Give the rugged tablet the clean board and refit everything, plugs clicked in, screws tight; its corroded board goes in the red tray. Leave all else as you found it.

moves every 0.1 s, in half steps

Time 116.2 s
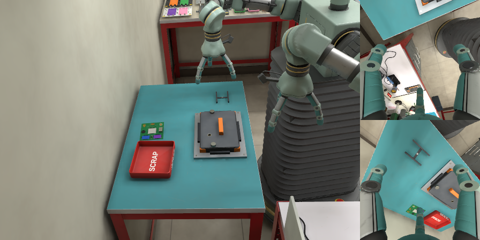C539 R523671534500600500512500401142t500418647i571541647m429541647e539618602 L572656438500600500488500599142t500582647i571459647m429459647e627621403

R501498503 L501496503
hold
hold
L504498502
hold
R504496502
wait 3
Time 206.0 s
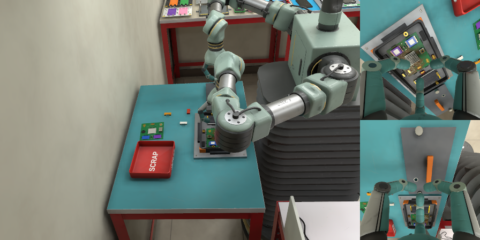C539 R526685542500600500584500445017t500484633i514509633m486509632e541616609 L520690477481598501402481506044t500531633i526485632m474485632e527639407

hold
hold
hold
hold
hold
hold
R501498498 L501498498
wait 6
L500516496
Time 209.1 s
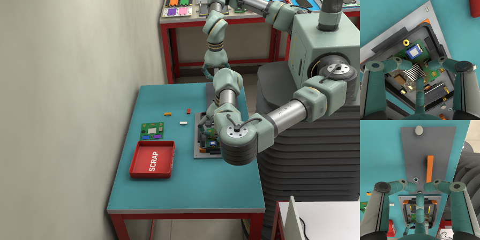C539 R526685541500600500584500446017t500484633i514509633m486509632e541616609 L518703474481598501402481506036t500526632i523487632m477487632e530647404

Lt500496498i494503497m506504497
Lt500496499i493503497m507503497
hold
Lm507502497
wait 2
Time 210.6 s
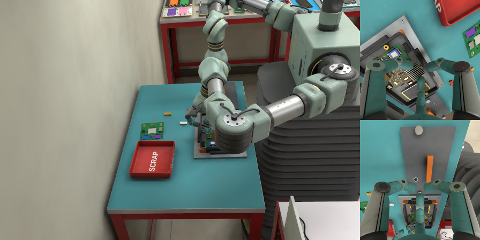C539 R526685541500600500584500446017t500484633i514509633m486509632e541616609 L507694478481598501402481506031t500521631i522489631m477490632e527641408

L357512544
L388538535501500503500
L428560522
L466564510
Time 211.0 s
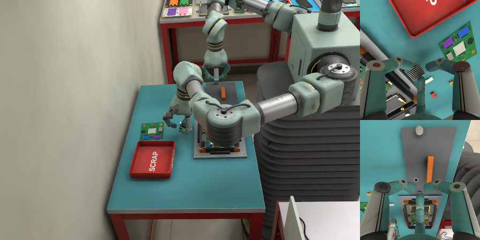C539 R526685542500600500584500446017t500484633i514509633m486509632e541616609 L486701484481598501402481506031t500521631i522489631m477490632e523643418

R504496497 L487552503
L497536501
L502524501
L502514501
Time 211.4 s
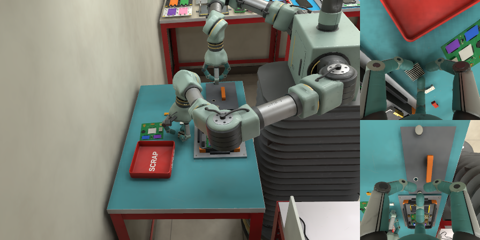C539 R526685541500600500584500446017t500484633i514509633m486509632e541616609 L485707484480598501402480506031t500521631i522489631m477490632e523648418

L503508499
hold
hold
L503502499i494501498
Lt500502501i496500499m505499499
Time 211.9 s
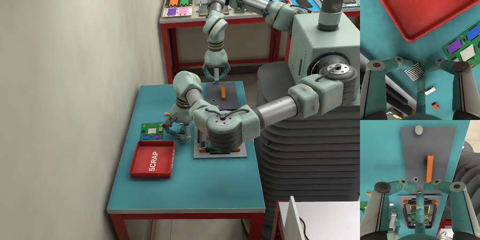C539 R526685541500600500584500446017t500484633i514509633m486509632e541616609 L485708484480598501402480506031t500521630i522490631m477490631e523649418

L503500499t500506501i501497500m500497500
L502496501t500508502i504495501m497495501
Lt500507501i504495501m496495501
Lt500504501i504496501m496496501
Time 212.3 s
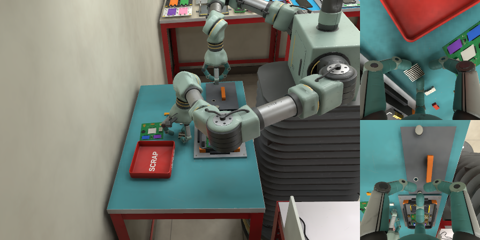C539 R526685541500600500584500446017t500484633i514509633m486509632e541616609 L485708484480598501402480506041t500529632i525486632m475486632e523649418

Li502499500
L503496499m499500500
hold
hold
L503484499
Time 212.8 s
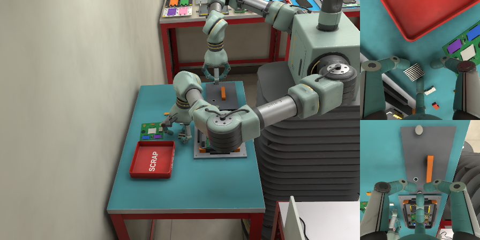C539 R526685541500600500584500446017t500484633i514509633m486509632e541616609 L485708484480598501402480506045t500531633i527485632m473485632e523649418

L499470502
L487456512500498496500
L471450526499496488500
L450454546499494479500
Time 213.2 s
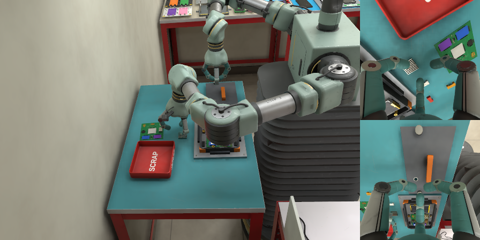C539 R526685541500600500584500446017t500484633i514509633m486509632e541616609 L482701487484599501401484504045t500531633i527485632m473485632e521645421

L434464559500492473500
L436474559499492475500
L449480548499492479500
L469488529
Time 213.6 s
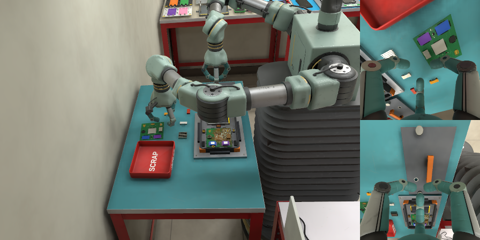C539 R526685542500600500584500446017t500484633i514509633m486509632e541616609 L472697496499600500400499500045t500531633i527485632m473485632e517640439

L485492512
hold
L501496498500500500500
hold
L503498499
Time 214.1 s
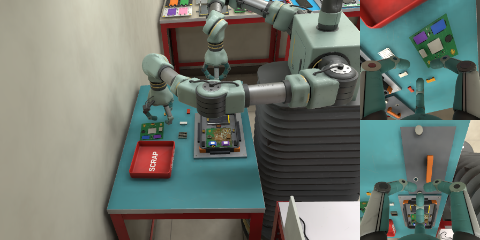C539 R526685541500600500584500446017t500484633i514509633m486509632e541616609 L470697497500600500400500499045t500531633i527485632m473485632e516639443

hold
hold
hold
hold
L504498497
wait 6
